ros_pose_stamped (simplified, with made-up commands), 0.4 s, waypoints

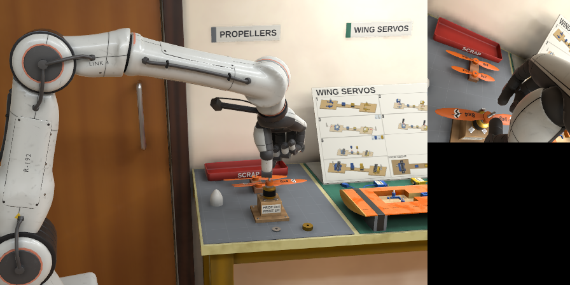R 622 132 115, 5 4 -100, 58 81 6, 13, tips 24 42 155, 25 91 156, 9 62 105, -14 57 94, -31 55 85. Camera 189 -828 517, 27 92 -29, 96 -30 -3
pose: {position: {x: 0.6221, y: 0.1320, z: 0.1152}, orientation: {x: 0.304, y: 0.952, z: 0.027, w: 0.017}}
gripper: {position: 0.0129}
thumb: {thumb_x: 0.0245, thumb_y: 0.0423, thumb_z: 0.1549}
index: {index_x: 0.0248, index_y: 0.0911, index_z: 0.1565}
middle: {middle_x: 0.0086, middle_y: 0.0618, middle_z: 0.1051}
ring: {ring_x: -0.0139, ring_y: 0.0569, ring_z: 0.0936}
little: {little_x: -0.0306, little_y: 0.0552, little_z: 0.0845}

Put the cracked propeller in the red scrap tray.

pose: {position: {x: 0.6224, y: 0.1367, z: 0.0779}, orientation: {x: 0.292, y: 0.956, z: 0.030, w: 0.016}}
gripper: {position: 0.0128}
thumb: {thumb_x: 0.0249, thumb_y: 0.0424, thumb_z: 0.1547}
index: {index_x: 0.0247, index_y: 0.0902, index_z: 0.1562}
middle: {middle_x: 0.0083, middle_y: 0.0622, middle_z: 0.1050}
ring: {ring_x: -0.0139, ring_y: 0.0571, ring_z: 0.0933}
little: {little_x: -0.0304, little_y: 0.0551, little_z: 0.0845}
